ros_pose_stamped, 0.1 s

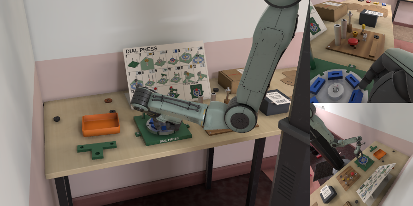R 498 109 839, 43 -12 -89, -31 -95 -2, 26, tips 19 25 148, 20 87 150, 8 52 88, -13 48 79. Base. Camera -510 768 1588, 76 -46 -47, -52 -85 -1
pose: {position: {x: 0.4977, y: 0.1088, z: 0.8388}, orientation: {x: 0.960, y: -0.158, z: 0.230, w: 0.025}}
gripper: {position: 0.0257}
thumb: {thumb_x: 0.0194, thumb_y: 0.0249, thumb_z: 0.1483}
index: {index_x: 0.0200, index_y: 0.0872, index_z: 0.1499}
middle: {middle_x: 0.0080, middle_y: 0.0523, middle_z: 0.0881}
ring: {ring_x: -0.0132, ring_y: 0.0484, ring_z: 0.0786}
base: {forward: 0.0000, left: 0.0000, turn_left: 0.000}

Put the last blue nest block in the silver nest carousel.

pose: {position: {x: 0.4978, y: 0.1097, z: 0.8489}, orientation: {x: 0.963, y: -0.141, z: 0.230, w: 0.021}}
gripper: {position: 0.0167}
thumb: {thumb_x: 0.0199, thumb_y: 0.0350, thumb_z: 0.1468}
index: {index_x: 0.0210, index_y: 0.0776, index_z: 0.1484}
middle: {middle_x: 0.0081, middle_y: 0.0523, middle_z: 0.0877}
ring: {ring_x: -0.0132, ring_y: 0.0484, ring_z: 0.0782}
base: {forward: 0.0001, left: 0.0000, turn_left: 0.000}
